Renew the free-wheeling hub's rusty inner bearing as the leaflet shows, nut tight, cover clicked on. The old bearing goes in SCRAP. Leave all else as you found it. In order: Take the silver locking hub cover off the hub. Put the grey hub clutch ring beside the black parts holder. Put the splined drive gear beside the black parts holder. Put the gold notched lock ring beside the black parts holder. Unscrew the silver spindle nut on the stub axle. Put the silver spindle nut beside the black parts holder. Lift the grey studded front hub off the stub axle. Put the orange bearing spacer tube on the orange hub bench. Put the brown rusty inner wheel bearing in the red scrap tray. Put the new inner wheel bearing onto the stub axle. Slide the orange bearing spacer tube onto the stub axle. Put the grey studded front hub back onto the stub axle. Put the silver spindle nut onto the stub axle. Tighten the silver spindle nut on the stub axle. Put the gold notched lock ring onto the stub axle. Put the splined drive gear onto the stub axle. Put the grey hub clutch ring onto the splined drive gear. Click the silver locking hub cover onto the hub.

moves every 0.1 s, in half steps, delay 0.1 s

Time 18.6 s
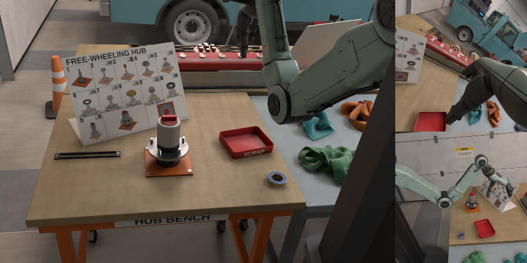C534 R546607538500600500504500600115t519487648i527625649m505626650r484626645e568608447

hold
B500500502
B500500508
B500500517
B500500526
R497500499 B500500533
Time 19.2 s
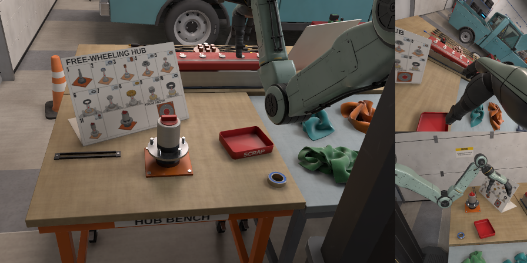C534 R538607536500600500499500600115t519487648i527625649m505626650r484626645e564608447

B500500539
R497500499 B500500546
B500500552
B500500556
B500500560
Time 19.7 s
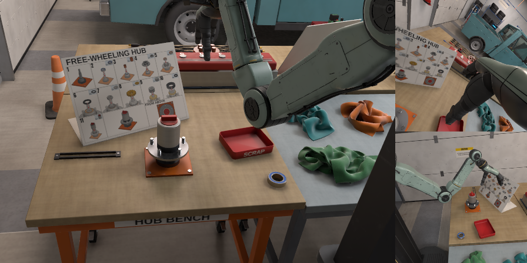C534 R507607524500600500481500598115t519487648i527625649m505626650r484626645e549608441

B500500563
R499498498 B500500564
B500500565
R500500500 B500500565
B500500563
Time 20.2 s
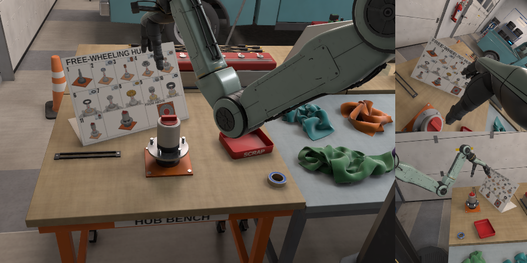C534 R473607502500600500460500591115t519487648i527625649m505626650r484626645e534608432

R500500500 B500500560
B500500557
B500500553
B500500547
B500500541
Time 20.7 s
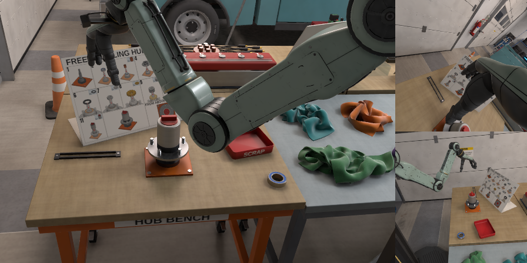C534 R443607471500600500439500579115t519487648i527625649m505626650r484626645e518608416

R503500501 B500500534
B500500527
B500500519
R501500502 B500500511
R501500504
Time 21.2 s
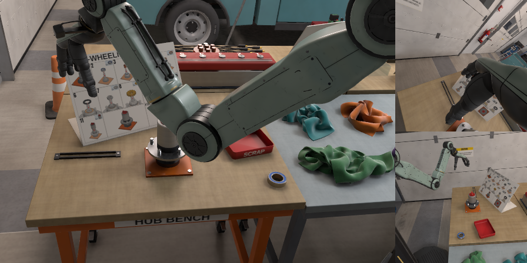C534 R434607457500600500432500573115t519487648i527625649m505626650r484626645e514608410

hold
hold
hold
hold
R500502500
R500514500e500514500
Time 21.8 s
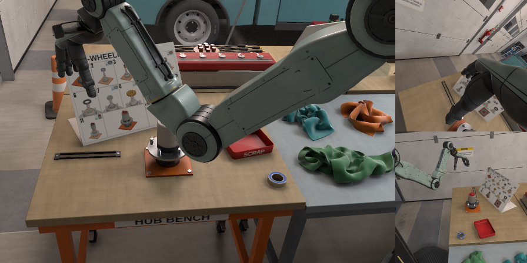C534 R434607457500600500432500573115t519487648i527625649m505626650r484626645e514608409

R500530500e500532500
R500544500e502542499
R500550500e504544499
R500548500e504544499
R500542500e500542500
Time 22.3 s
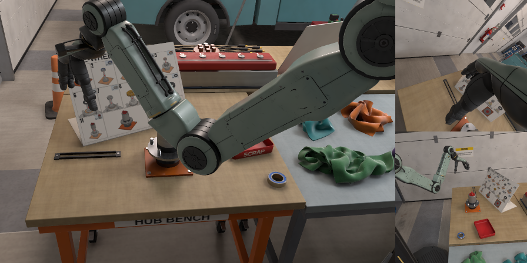C534 R434619458500600500432500573115t519487648i527625649m505626650r484626645e514619409

R500530500e494536502
R500514500e494522502
R499502498
hold
hold
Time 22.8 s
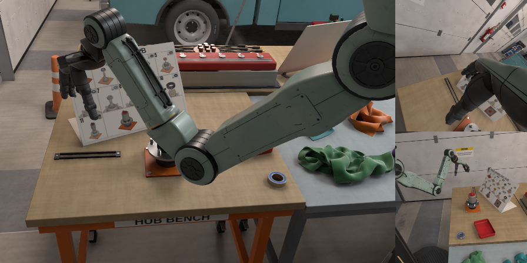C534 R434623457500600500432500573115t519487648i527625649m505626650r484626645e513624409

hold
hold
R501500502
Ri501500500m501500500r500482501
Ri503500500m502500500r500449490
Rm503500500r502426457
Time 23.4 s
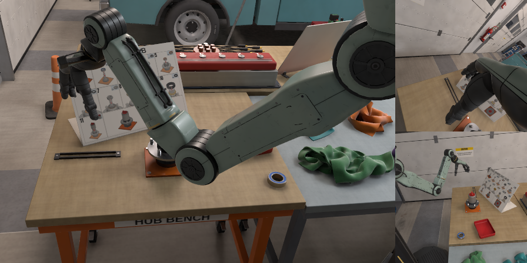C534 R434623457500600500432500573115t519487648i527625649m505626650r484623646e513624409

Rr503443438
Rr503474446
hold
hold
R521504511500506500500t500501500i500496501m500499500
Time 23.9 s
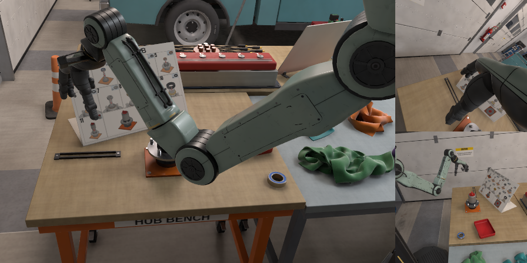C534 R434623457500600500432500573115t519487647i530625649m508626650r487548581e513624409

R543506524500514500500t500504501i500493501m500496500
R565508535500520500500t500507501i500490501m500492500
R578512543500522500500t500510501i501490500m500490500
R584512547500524500500t500511500i501490499m500489500
R584512547499526498500t500510500i500497500m500489500
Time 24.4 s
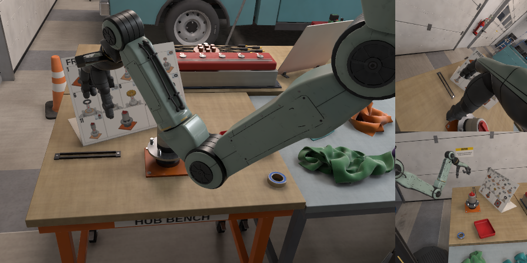C534 R450625466499600500444500583099t520496649i531612650m508617650r487548580e523630411

R584516547499528498500t500504500i500497500m500495500
R584518547499526498500t500501500m500499500
R586520546499526498500t500508501i500494500m500498500r500501498
R586520546501526497500t500501500i500500499m500498500r500501500
R584522545501526497500t500506500i500498500m500497500r500500499
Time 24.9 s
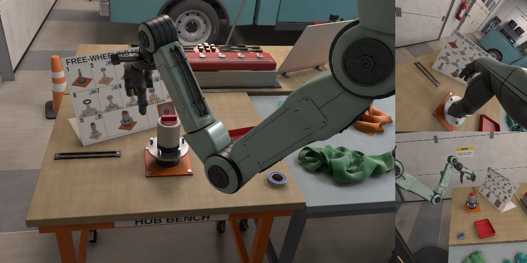C534 R474630479499600500468500595083t520506649i531606650m508609650r487548579e534635413

R576520542500524500500t500498499i500502500m500499500r500500501
R558516534500518500500
R541512523501512497500m500501500
R521506511501506497500
hold
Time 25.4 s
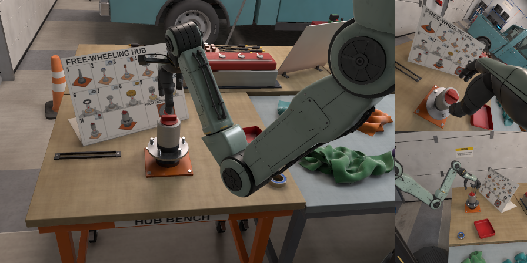C534 R490634488500600500484500599083t520505648i531607650m508607650r487549580e540637414

hold
hold
hold
R500532500t500501500i500499500m500499500
R503562501500502500500
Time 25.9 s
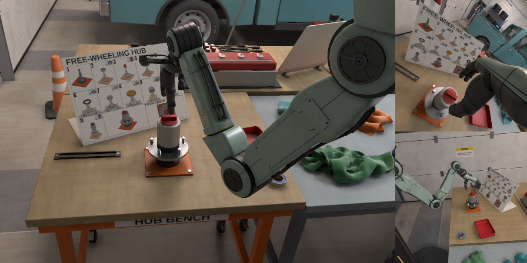C534 R490635489500600500484500599084t520505648i531608650m508608650r487549580e541638413

R502568499
R500558500
R500552500
R502546499t500503500i500498500m500498500
R500534500t500506500i500495500m500495500
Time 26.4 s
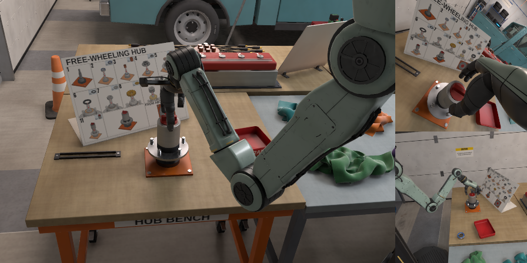C534 R490652489500600500485500599082t520505648i531607650m508607650r487549580e547642406

R500522500t500506500m500495500
R500510500500502500500t500506500i500495500m500495500
R500504500500504500500t500505500i500495500m500495500
Rt499500500i500495500m500495500
Ri500495500m500495500
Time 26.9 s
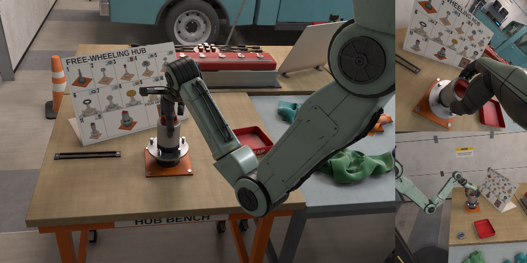C534 R490656489500600500487500599070t520511648i531600650m508600650r487549580e548642405

R500500500500498500500t500501500i500499500m500499500
R500500500500496500500t501519499i499493500m500493499r500500498
Rt503537494i499484498m500485496r500500496
Rt504550488i498477496m499478494
Rt504548488i498477496r500500496
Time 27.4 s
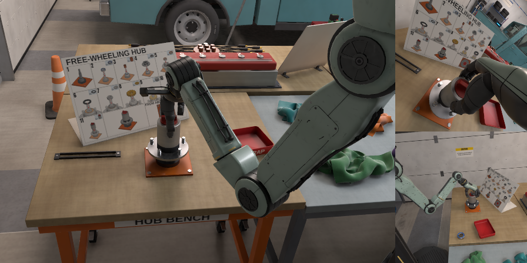C534 R491656489500600500485500599064t520514648i531597650m508597650r487549577e549643405

Rt504549487i498475496m500476494r500500497
Rr500500497
R501494502r500500497
R500488500r500501497
R498482501
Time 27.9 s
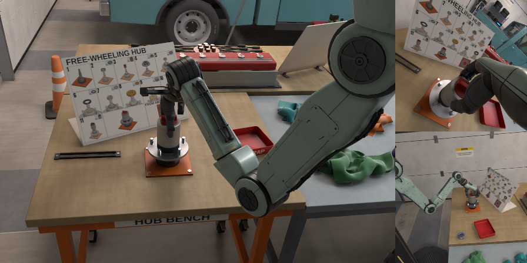C534 R491656489500600499485501599063t520514649i531597650m508597650r487549572e548643405

R498474501r500501497
R502474499
R502482499
R500490500r499501498
hold
